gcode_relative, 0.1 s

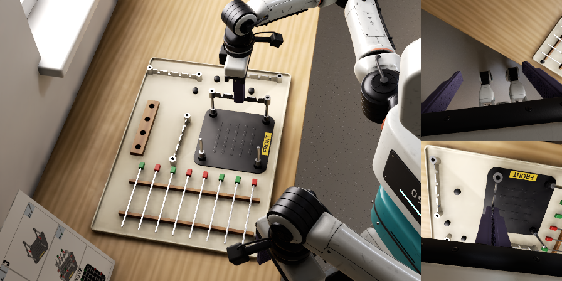R 238 -526 94, 0 0 -100, 61 79 0, 3. L 441 24 263, 0 0 -100, 0 -100 0, 128. Camera 704 362 1260, -24 -55 -80, -90 44 -4

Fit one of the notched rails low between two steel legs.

T1 G91 G1 X-0.1 Y-0.1 Z-0.9 A0.0 B0.0 C0.0 S0.0
